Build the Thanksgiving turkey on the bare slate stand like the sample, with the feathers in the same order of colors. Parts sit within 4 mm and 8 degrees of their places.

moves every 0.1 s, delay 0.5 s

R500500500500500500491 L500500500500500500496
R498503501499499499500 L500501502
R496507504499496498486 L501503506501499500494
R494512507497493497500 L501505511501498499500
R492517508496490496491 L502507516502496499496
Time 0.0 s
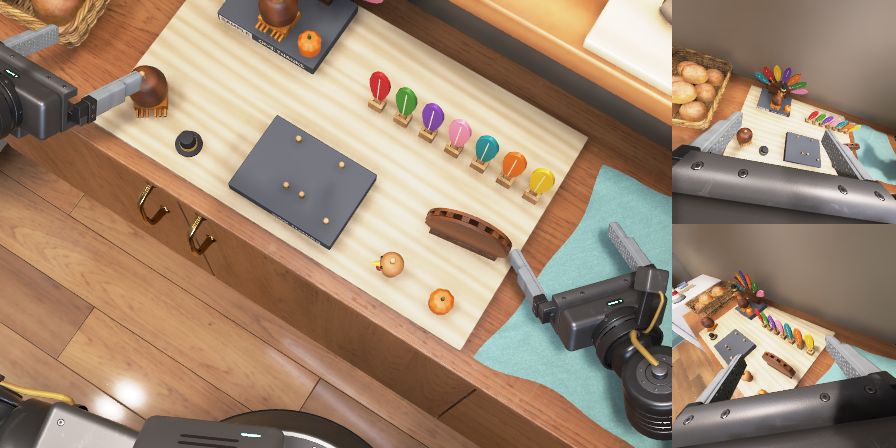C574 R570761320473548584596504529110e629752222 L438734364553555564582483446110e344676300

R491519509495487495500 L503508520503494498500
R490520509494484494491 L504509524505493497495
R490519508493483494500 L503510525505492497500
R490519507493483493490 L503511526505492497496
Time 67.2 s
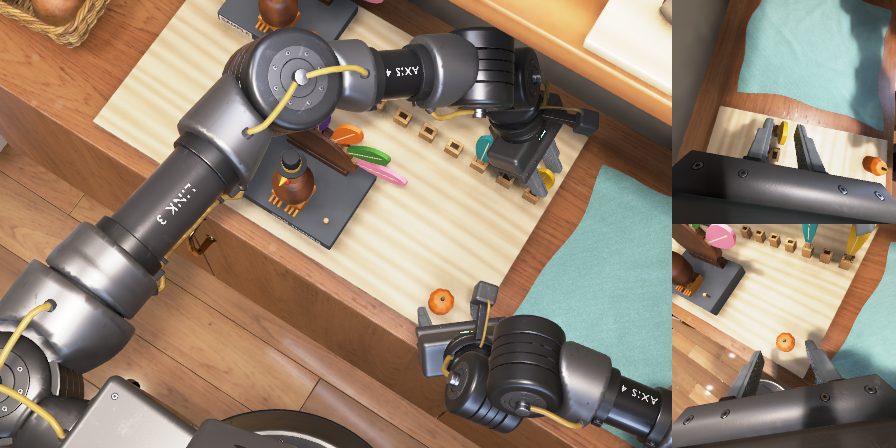C574 R541803308492582557599500513058e607743260 L575799351542587473446500416030e490715347

L500498500
L500491500
L500482500
L500469500
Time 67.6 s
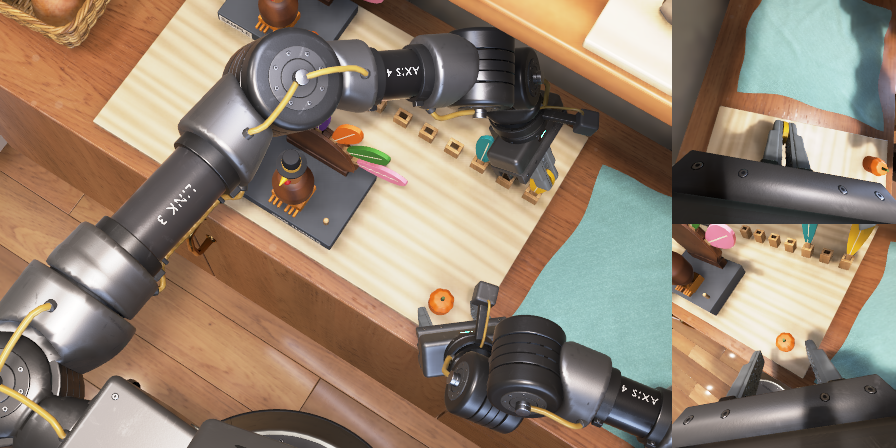C574 R541803308492582557599500513058e607743260 L575799351542587473446500416005e490715347

L499460500
L494453505
L487452512
L474460522
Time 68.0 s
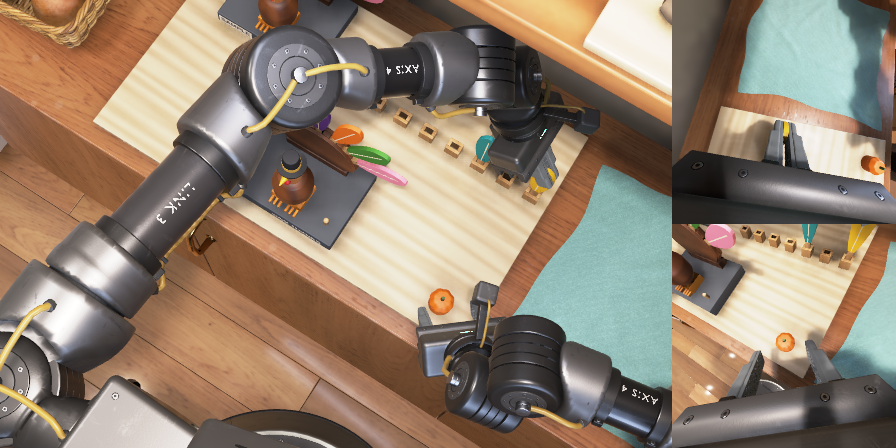C574 R541803308492582557599500513058e607743260 L575795351542587473447500416005e489712347

L463470529
L455480531499500499500
L452484530498500498500
L450487526497500497500
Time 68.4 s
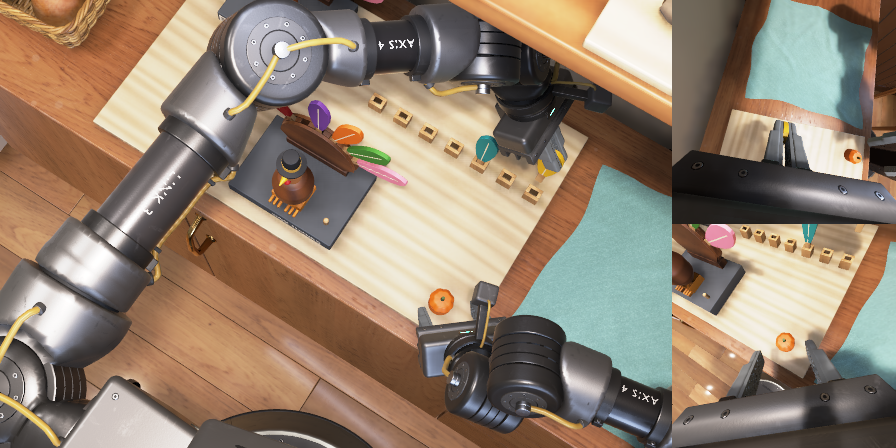C574 R541803308492582557599500513058e607743260 L573778353542587474447500415005e485700349

L448488524497500495500
L448491519496500493500
L446493517495500493500
L444495514494500492500
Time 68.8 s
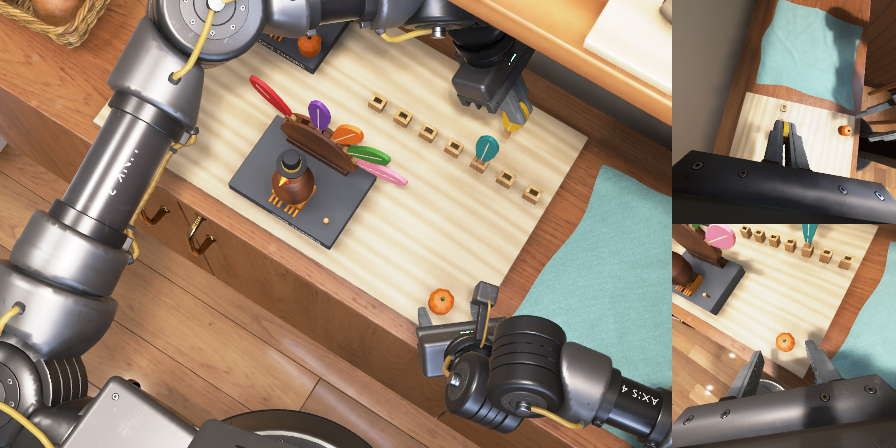C574 R541803308492582557599500513058e607743260 L557768365544586473447500415005e468693357

L444497511494500491500
L444500506494500491500
L443501502494501492500
L443503498494501492500
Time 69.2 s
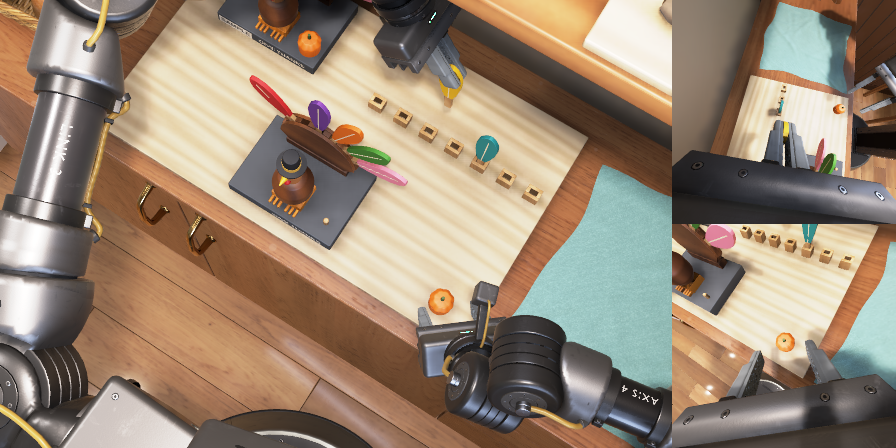C574 R541803308492582557599500513058e607743260 L535764373551580469447501415005e444693363

L445506495495500493500
L449509492496500494500
L458511490497500496500
L474513491498500498500
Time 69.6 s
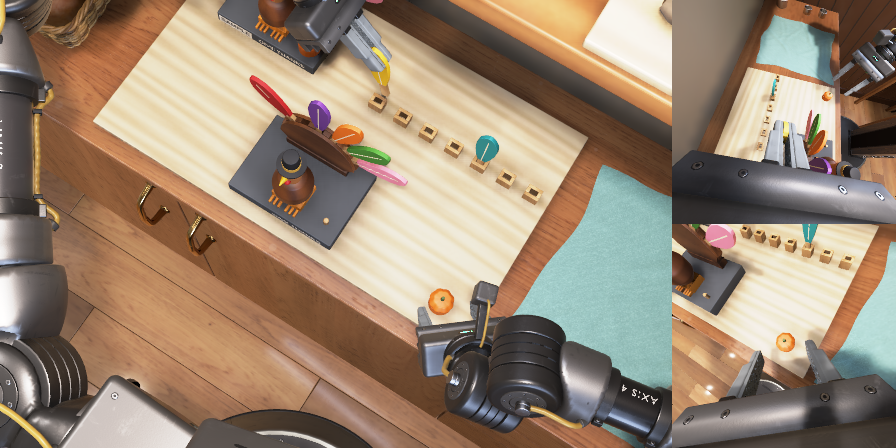C574 R541803308492582557599500513058e607743260 L515763376559572464447501415005e424696364

L489513493499500499500
L498509497
hold
hold
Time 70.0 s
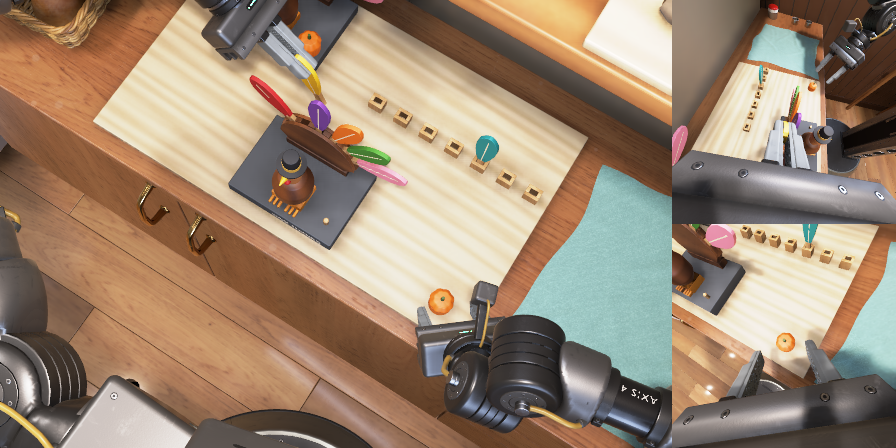C574 R541803308492582557599500513058e607743260 L491767374566563459447501415005e397703358

hold
hold
L501501499
L502502498500501499500
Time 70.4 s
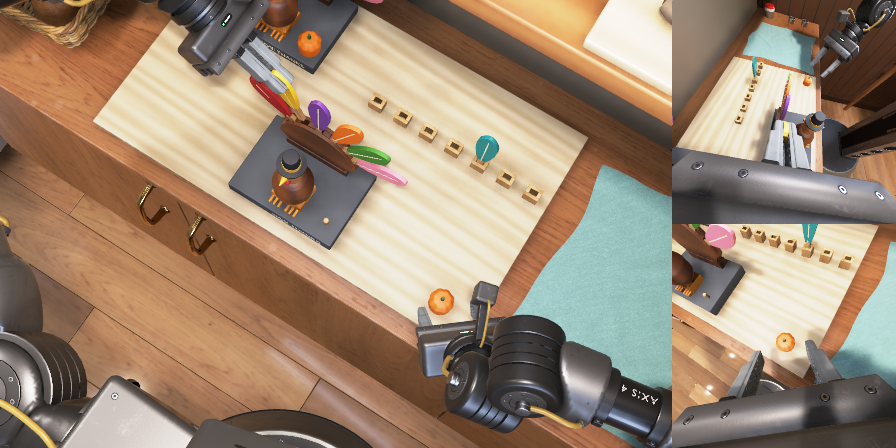C574 R541803308492582557599500513058e607743260 L488771372567562459447500415005e394705357

L502504498
L501504499
L501504499
L502504499
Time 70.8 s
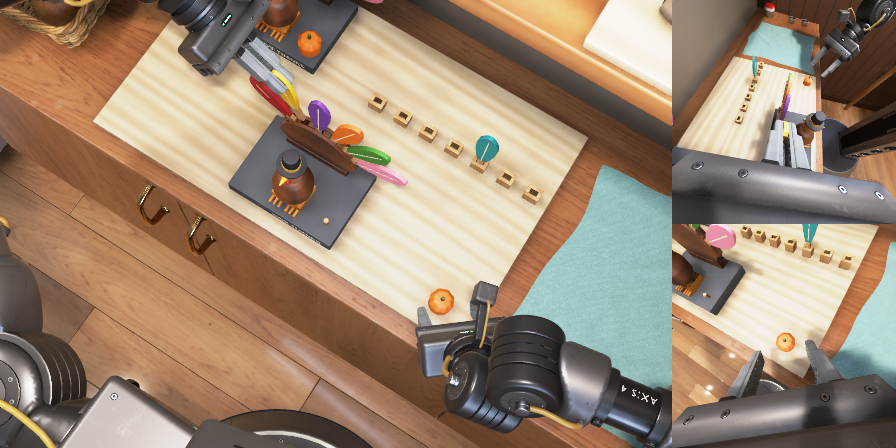C574 R541803308492582557599500513058e607743260 L488771372567562459447500415005e394705357

L502505498
L502505498
L502505498
L502505499
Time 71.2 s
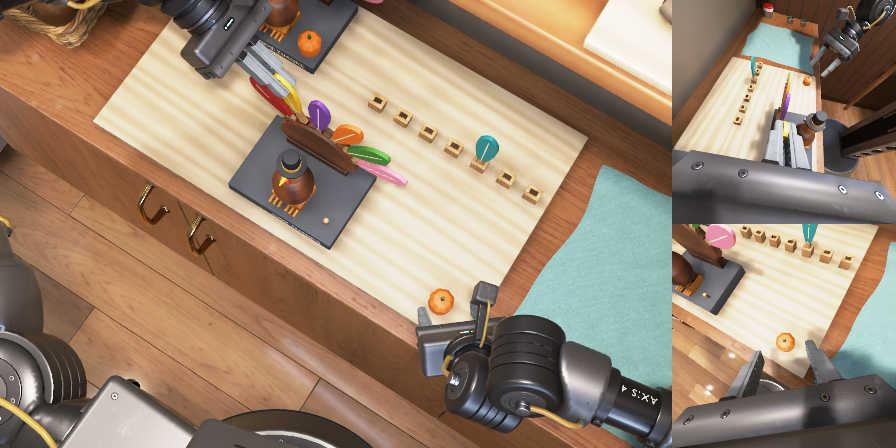C574 R541803308492582557599500513058e607743260 L489772371567561458447501415005e395706358

L502505499
L502504499
L502504498
L502504498
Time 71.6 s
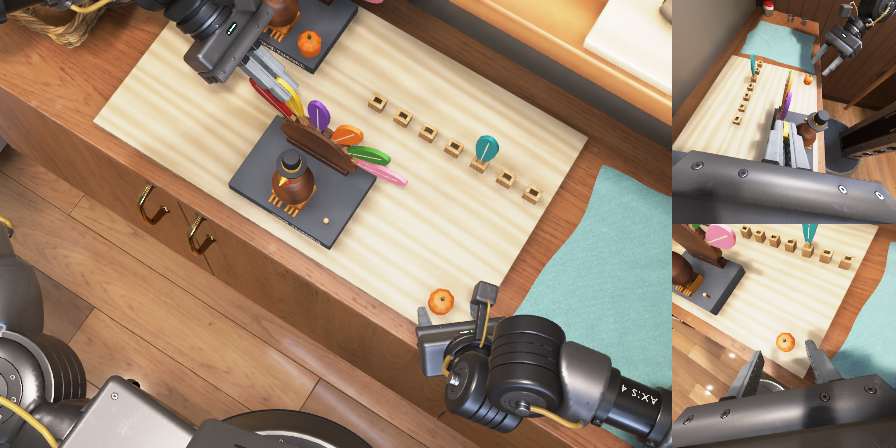C574 R541803308492582557599500513058e607743260 L490774371567561458447501415005e396707358

L501503499
hold
hold
hold
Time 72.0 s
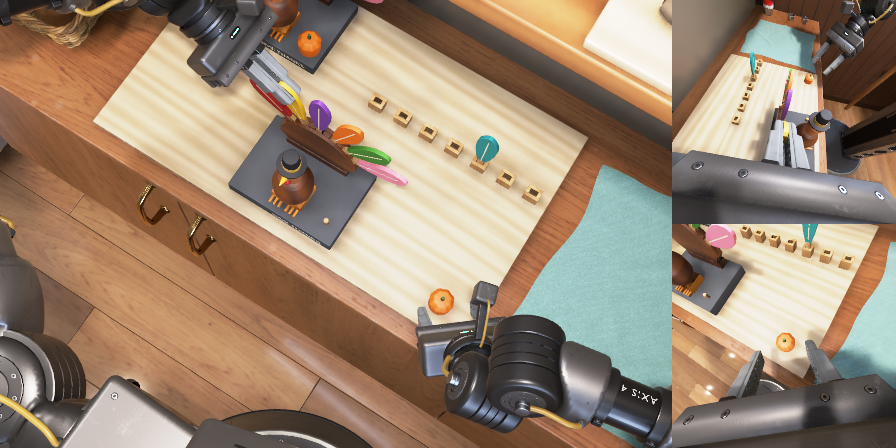C574 R541803308492582557599500513058e607743260 L490776370567561458447501415005e396708358

hold
hold
hold
hold
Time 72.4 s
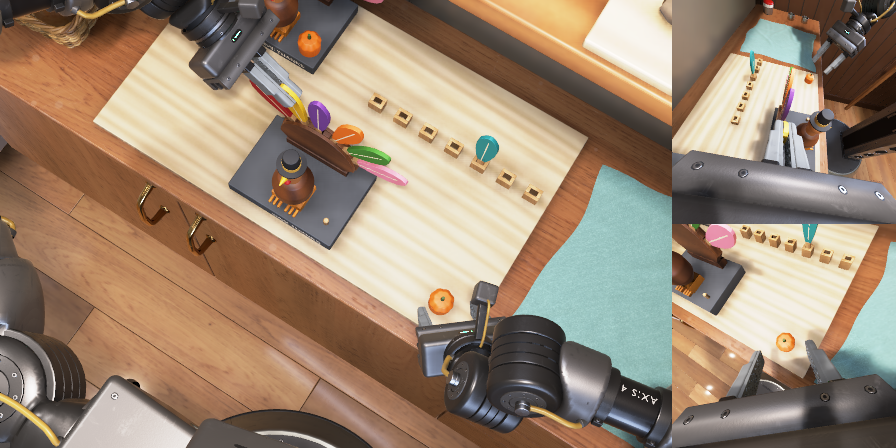C574 R541803308492582557599500513058e607743260 L491777370567561458447501415005e397708359

hold
R500507502e501503497 L500500499500500500525
R500515505e501510493
R499523511
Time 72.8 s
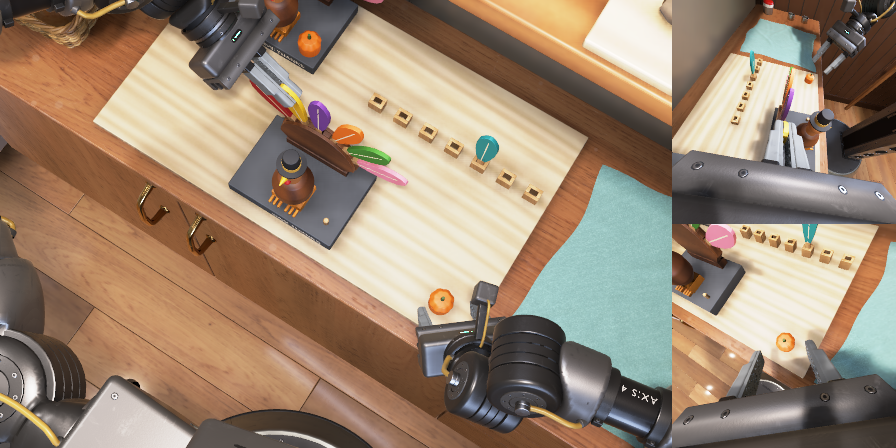C574 R541803308492582557599500513058e607743260 L491777370567561458447501415005e397708359

R499526515 L500499501
R499523514 L495495504
R499516511500500500460 L490489507
R499508506500499500460 L489478509501500502500
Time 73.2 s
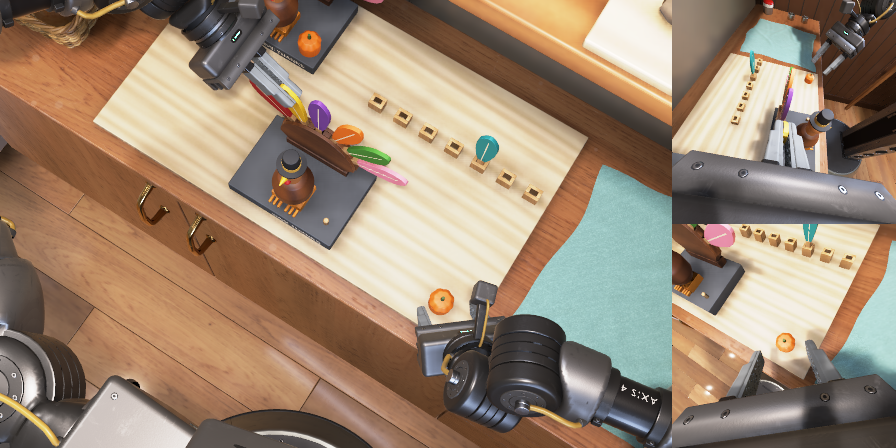C574 R541806309492582557599500513058e607745259 L491777370567561458447501415015e397708359

R499503502500499500460 L494470509502500503500
R500500499501500500460 L513466504504500506500e514472502
R500500499501500500490 L532468498505500509500e528470507
R501500499500500500490 L547476494507500511500
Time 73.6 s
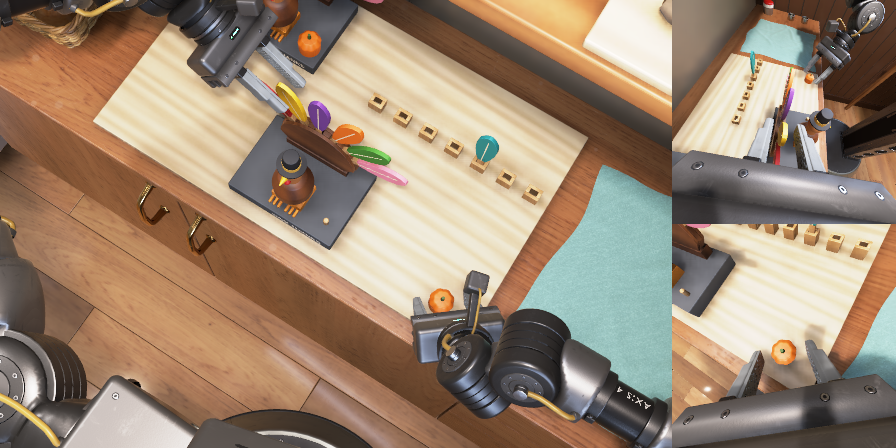C574 R541814314492582557599500513058e607752255 L490776371567561458447501415030e396708358

R501499500500500500490 L552488492507500512500
R499493501 L552501492508500513500
R495486503 L552509492509500514500
R487481509 L550518492509500515500
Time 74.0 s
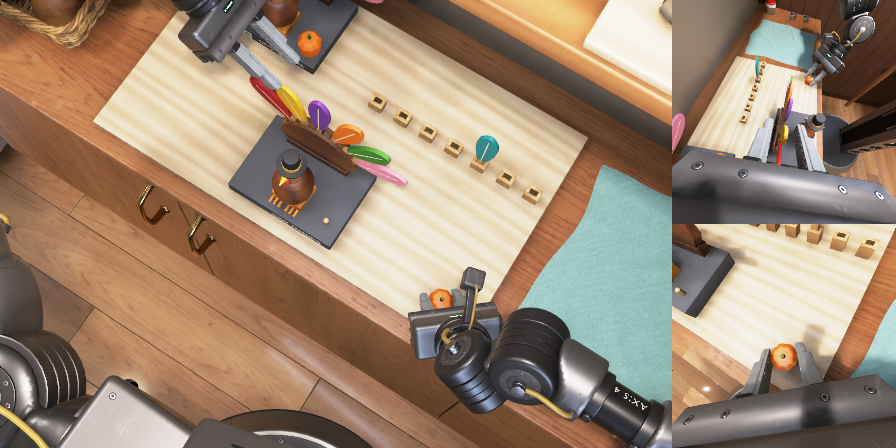C574 R540816315492582557599500514033e606754254 L490764374564566461447501415030e396701358

R477480516 L548523492509500515500
R468481523e468474544 L546527493509500514500
R461483528e461469547 L544531493509500513500
R458487530e457476541 L543533493509500512500
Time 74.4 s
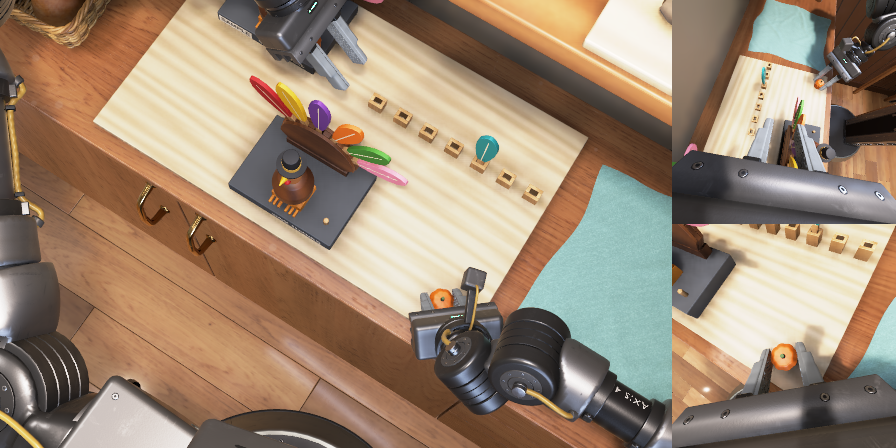C574 R540813315492582557599500514032e606752256 L514761371548582469447500415030e423690363

R457490529 L542532494508500511500
R456491529 L540528493507500510500
R458493528 L536522494505500507500
R462497526 L527515495504500505500
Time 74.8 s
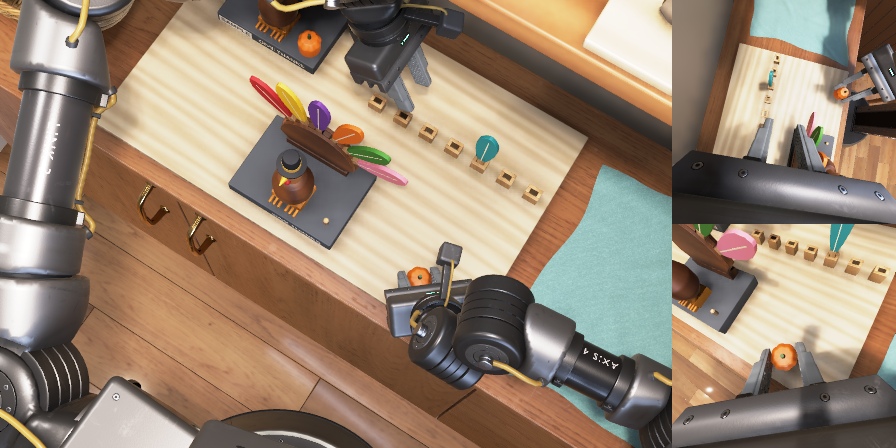C574 R528806323492582557599500514032e594743272 L533772368530593480446499416030e454688360

R468501522 L519508497
R479507514 L510503499
R491510507e491512499
R498508502e499513496
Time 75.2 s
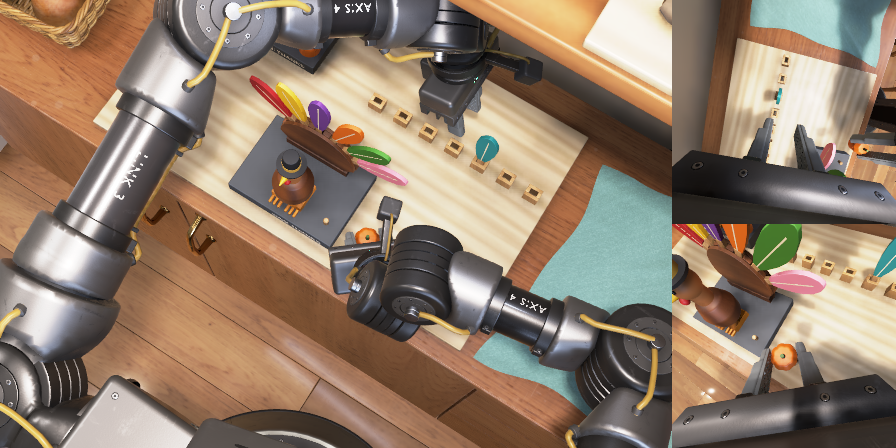C574 R512803334492582557599500514032e580739281 L547783365518598488446499416030e476692353

Re501507497
L500500500
R500501499
hold
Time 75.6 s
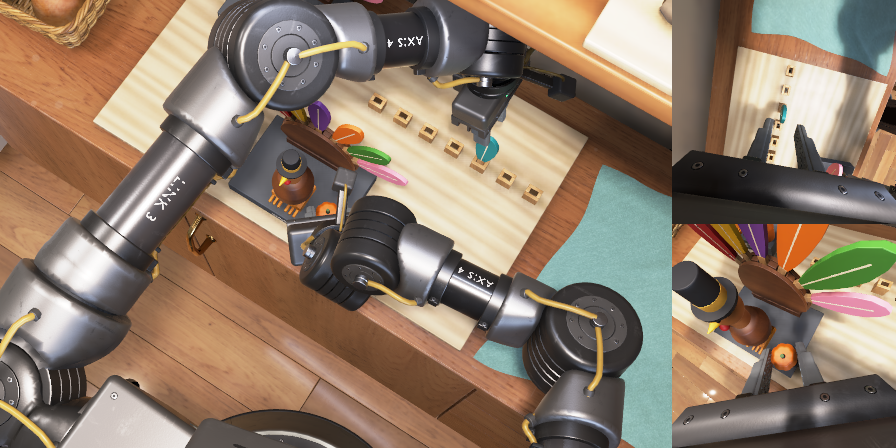C574 R501804342493582557599499514032e566740286 L554786364515598490446500416030e489697346

R500501500
R500503500499500501500
R500505500
R500505500
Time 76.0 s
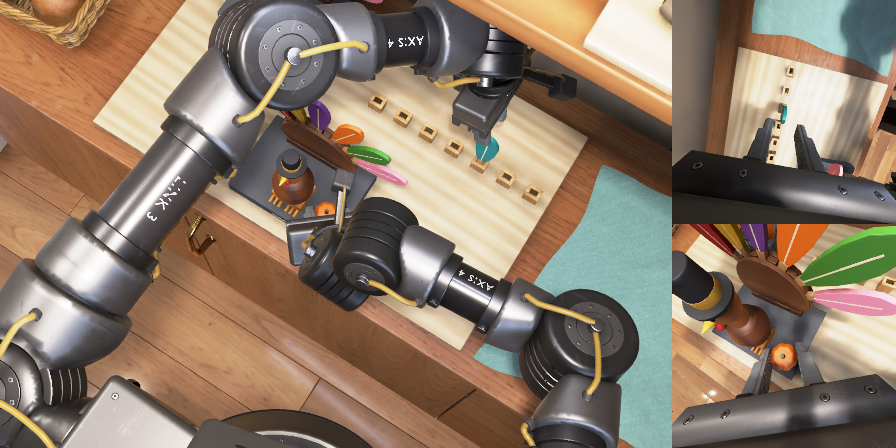C574 R501805342492582557599500514032e566742285 L554786364515598490446500416030e488696346

R500505500
R500505500
R500504500
R500504499
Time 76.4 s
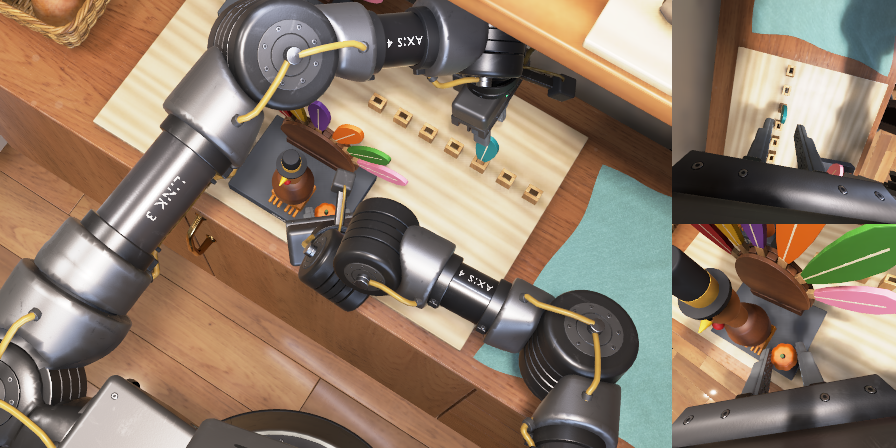C574 R501807342492582556599501514032e566743285 L554786364515598490446500416030e488696346

R500505499
R500505500
R500504500
hold
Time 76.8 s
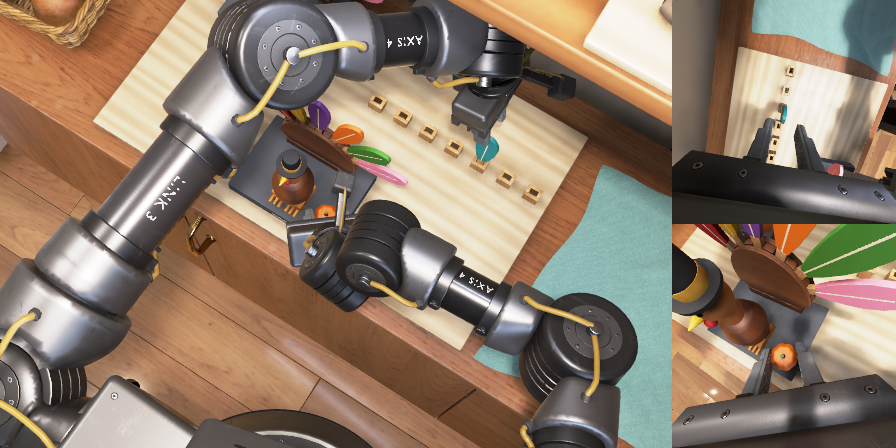C574 R501809342492582556599501514032e567744285 L554786364515598490446500416030e488696346

R500500500
hold
hold
hold
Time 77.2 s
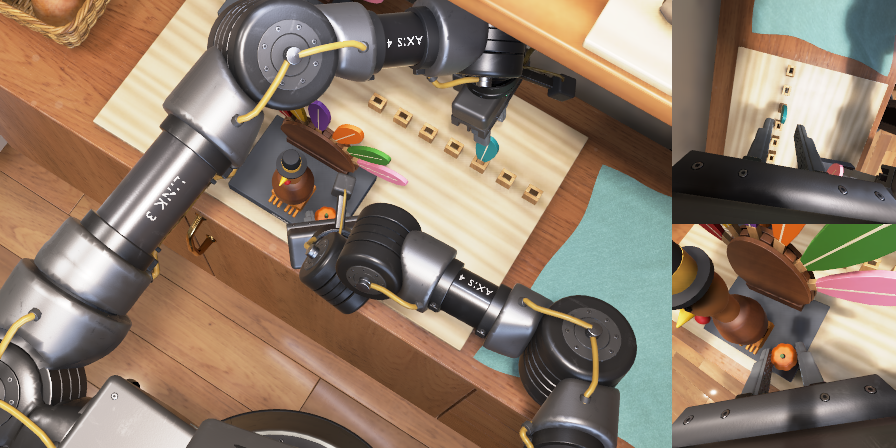C574 R501810342492582557599501514032e567745284 L554786364515598490446500416030e488696346

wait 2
R500500500500500500525 L501507499
L502515499
L504524498
R500499499 L505528498
R500494496 L504525497
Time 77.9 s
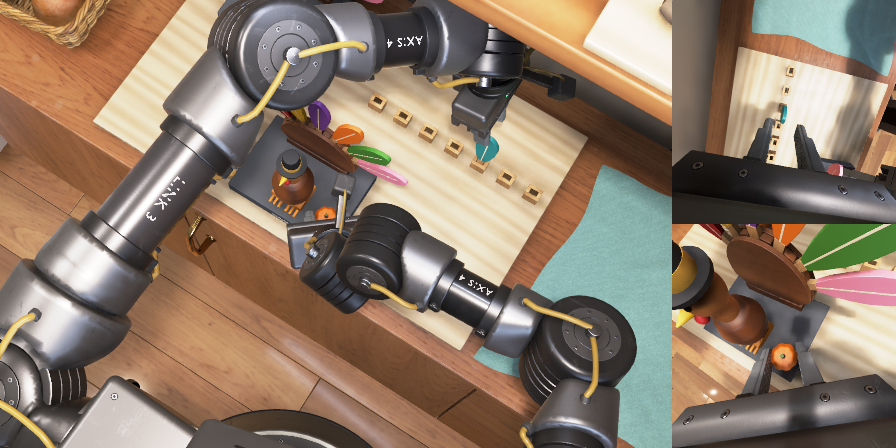C574 R501810342492582556599501514032e567745284 L554786364515598490446500416030e488696346

R501488491 L503518498501499500470
R502481484500499500500 L501509499
R503477476500497500500e509481504 L500503499500500500500
R505474468500496500500e512463508
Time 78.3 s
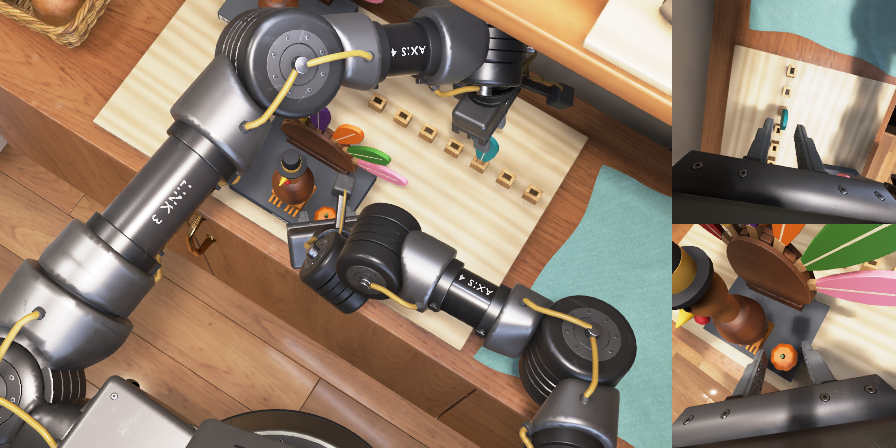C574 R501810342492582556599501514055e567745284 L555793364515598490446500416030e490700346

R507475463500495499492e510451510
R507478463500495499500e506447509
R506482468500496499500e502451508 L500498500
R504487476e497462506 L500491500
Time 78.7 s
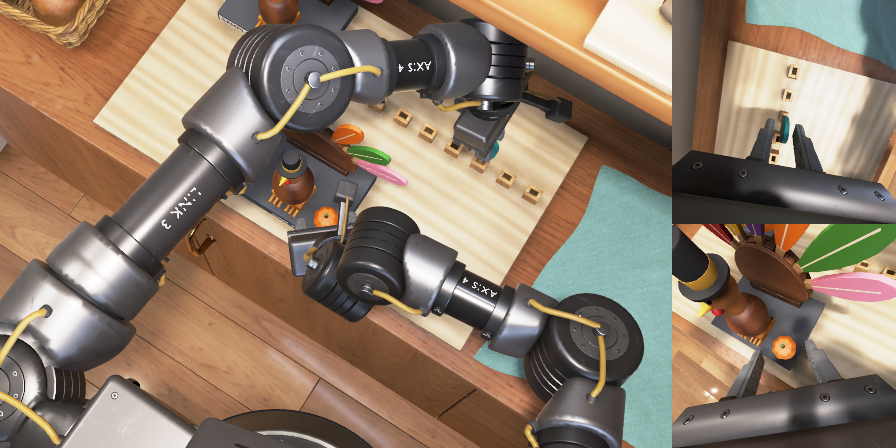C574 R502803336490582557599501516057e569741285 L556799363515598491447500415011e492706345

R503491484499499500500e497473503 L498484501
R502495491 L492478504499500498500
L483478509498500496500
L469483516495500493500
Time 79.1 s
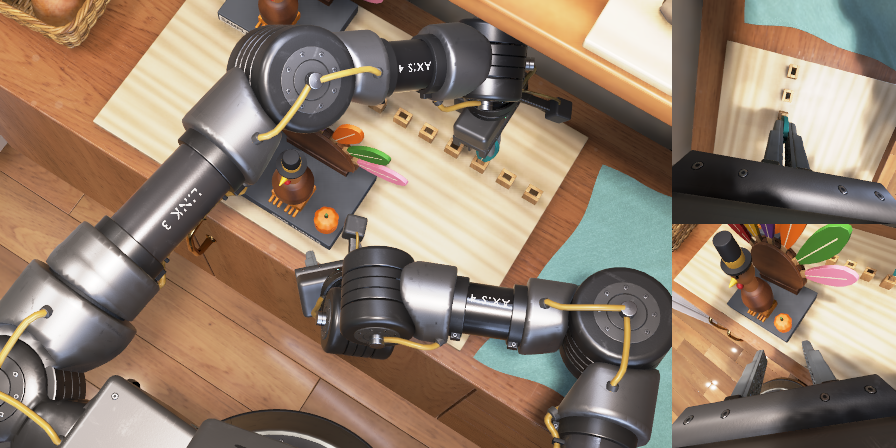C574 R504794322487581557598500522049e572722288 L556799363515598490447500415005e492706345

L458490521493500489500
L451495523491500486500
L450497521490500485500
L452497519489500484500
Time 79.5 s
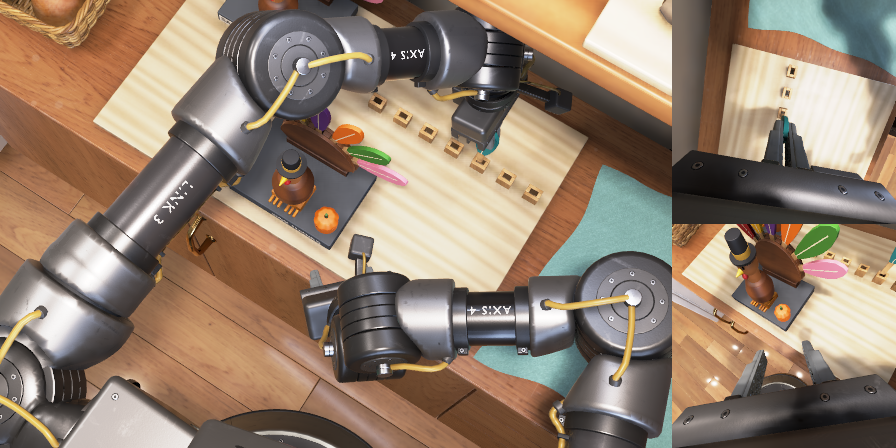C574 R505792317487582556597500523049e571715289 L555793364516598490447500415005e490702346

L454497516489500483500
L456497515489500483500
L455497514489500483500
L456497513489500483500
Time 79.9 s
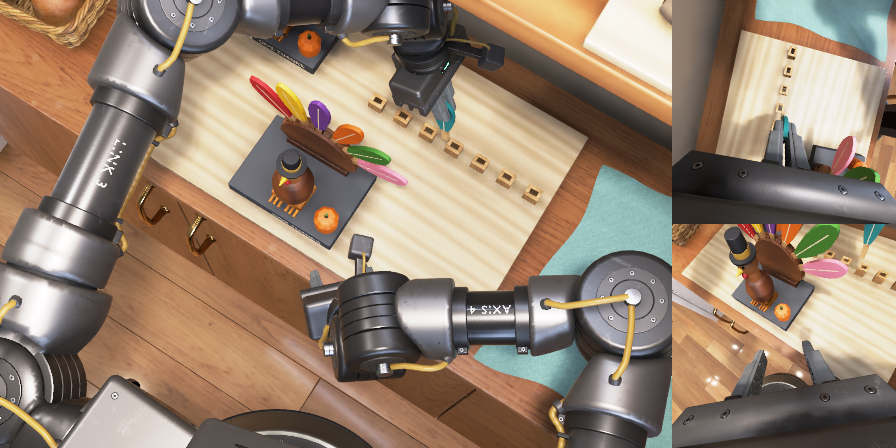C574 R505792318487582556597500523049e571715289 L535788373534592479447500415005e458700362

L455497512489500483500
L455498511489500483500
L453497510489500483500
L451498509489500483500
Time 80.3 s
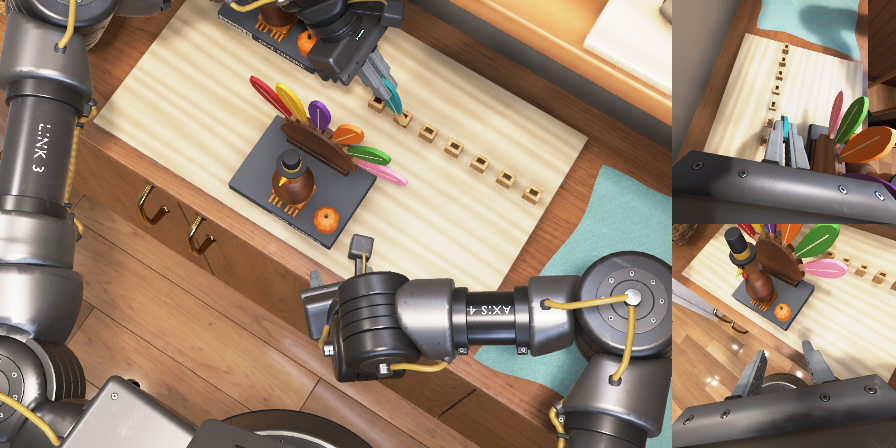C574 R505792317487582556597500523049e571715289 L519788379551580468447500415005e437705365

L449498508489500484500
L446500506490500484500
L448501503491500486500
L457506498493500489500
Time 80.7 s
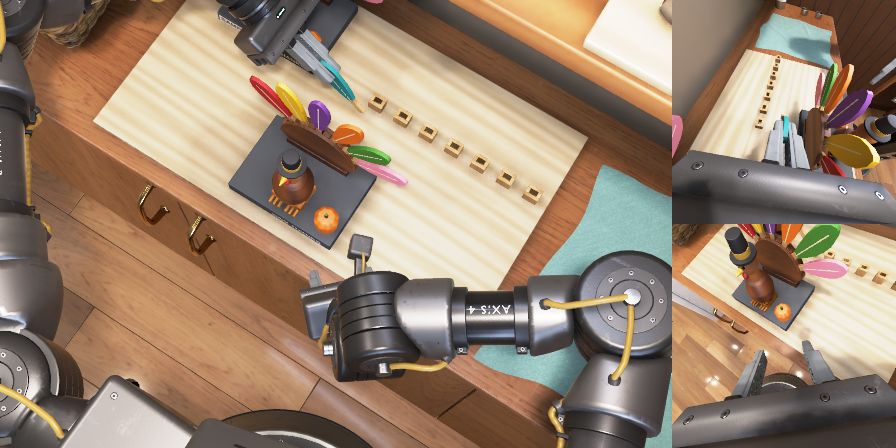C574 R505792317487582556597500523049e571715289 L498786384570556456447500415005e412716363

L469509492495500492500
L488510489497500495500
L504507490
L509504494
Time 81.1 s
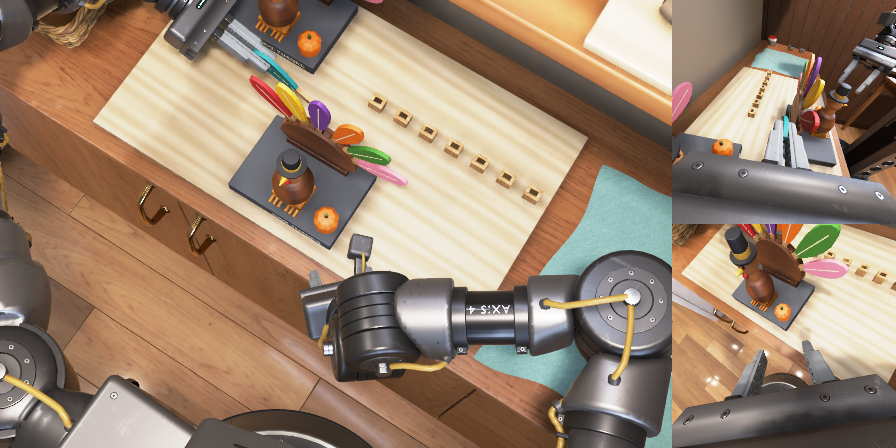C574 R505792317487582556597500523049e571715289 L477786387580533450447500415005e400725359

hold
hold
hold
hold
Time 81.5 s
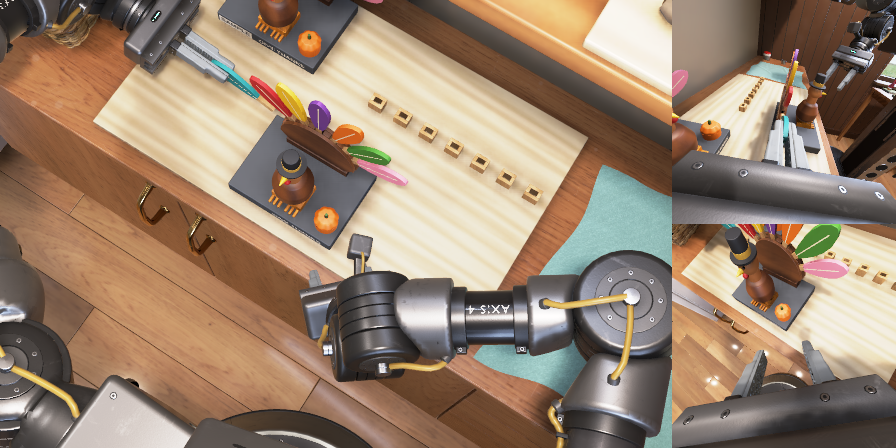C574 R505792317487582556597500523049e571715289 L470789383583524449447500415005e395731356

hold
L502500499
L503501498
L504502497
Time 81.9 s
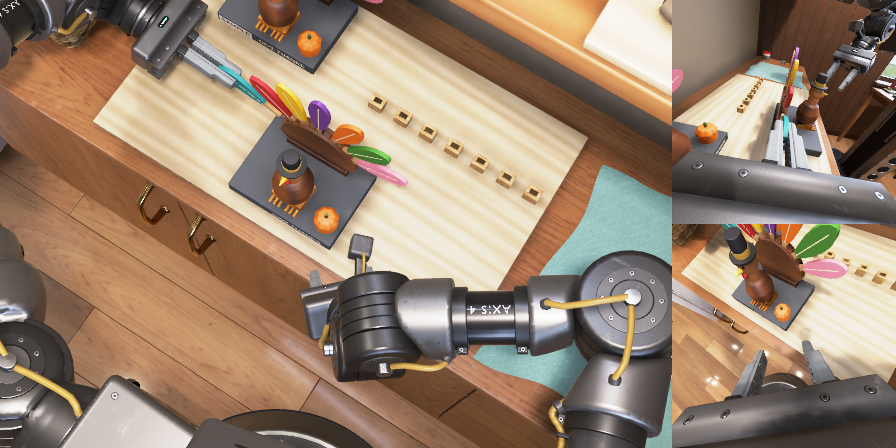C574 R505792317487582556597500523049e571715289 L471790383583524449447500415005e396731356

L504502497499500499500
L504502497
L504502497
L504501497
L504501497
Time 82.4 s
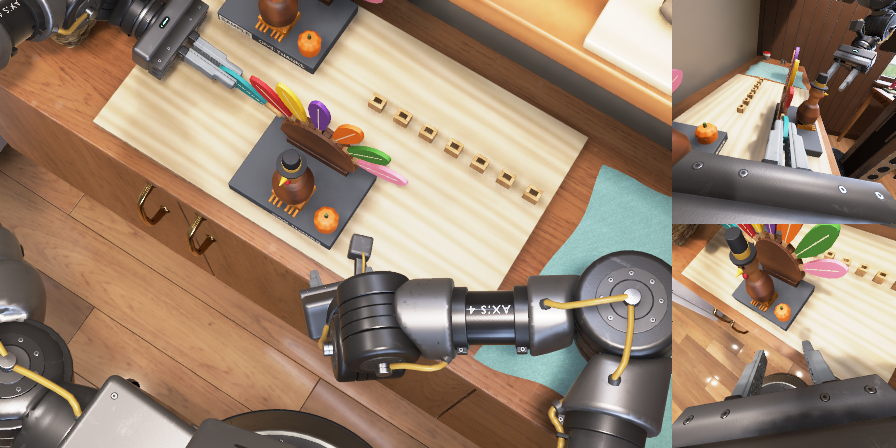C574 R505792317487582556597500523049e571715289 L471790382583524449447500415005e396731356

L504502497
L505502497
L505502497
L504502497
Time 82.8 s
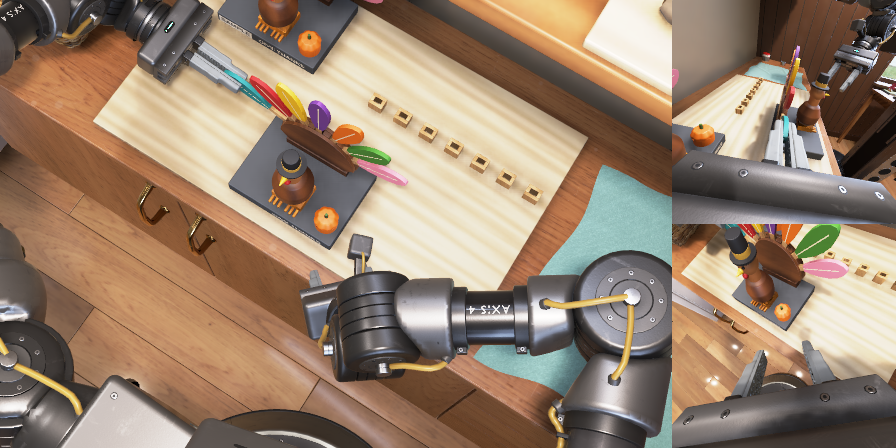C574 R505792317487582556597500523049e571715289 L473791381583523449447500415005e396732356

L504502497
L504501497
L504501498
hold
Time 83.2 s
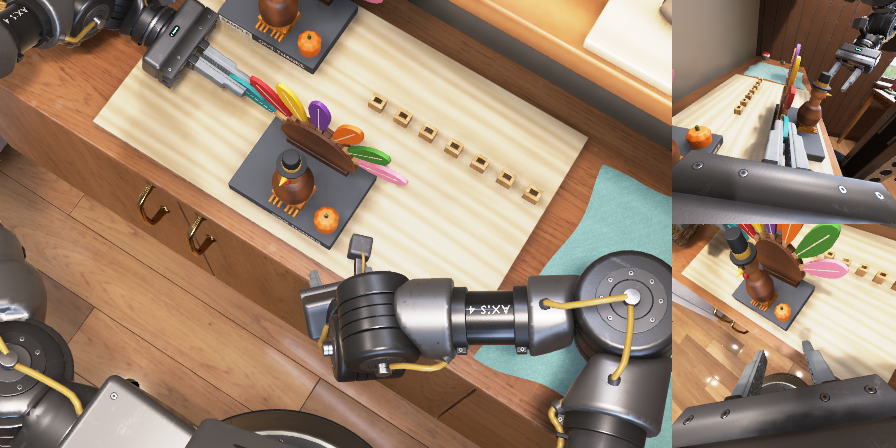C574 R505792317487582556597500523049e571715289 L474792380583523449447500415005e396733356

hold
hold
hold
hold
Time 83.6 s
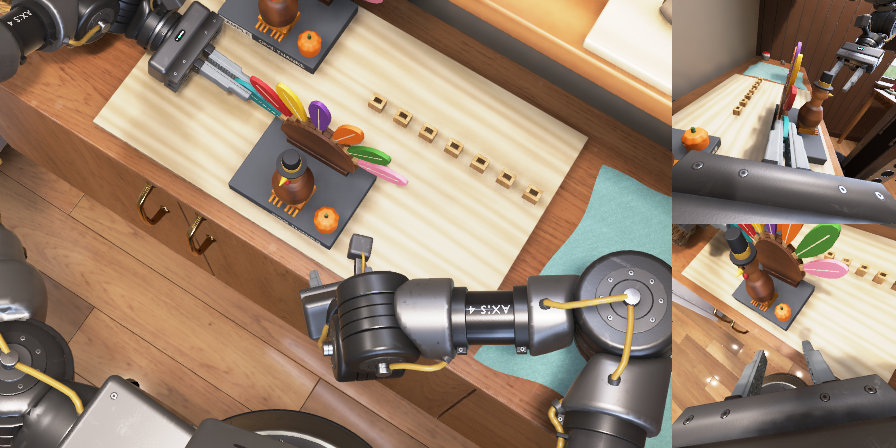C574 R505792317487582556597500523049e571715289 L476793379583523449447500415005e397734356

hold
L501500499500500500525
hold
hold
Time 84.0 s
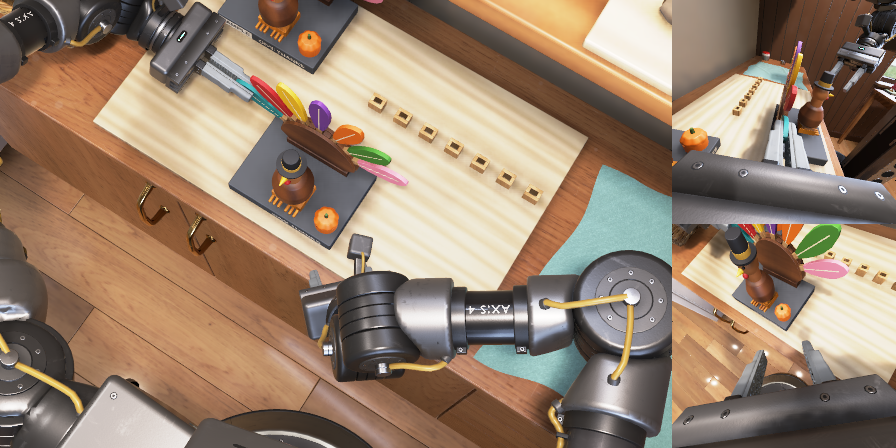C574 R505792317487582556597500523049e571715289 L477793379583523449447500415005e397734356

hold
L499499500
L494498503
L488496508
